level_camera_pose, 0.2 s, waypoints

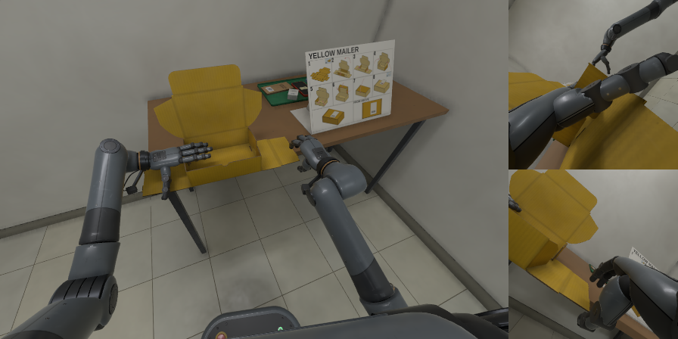R 149 471 474, -17 81 56, -23 -59 78, 62, tips 17 7 124, 27 86 125, 6 85 125, -16 87 121. L -224 516 461, 47 82 34, -83 54 -15, 96, tips 123 0 32, 34 -148 90, 6 -155 99, -22 -141 100. Base. Head -7 49. Camera 1259, 0 75 66, 100 0 0
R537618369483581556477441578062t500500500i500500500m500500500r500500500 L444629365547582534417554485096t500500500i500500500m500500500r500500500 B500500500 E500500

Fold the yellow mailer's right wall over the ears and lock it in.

R537624369482578560478438575054t500505500i500495500m500496500r500496500 L444633365546581536417553486096i499509511r500503504
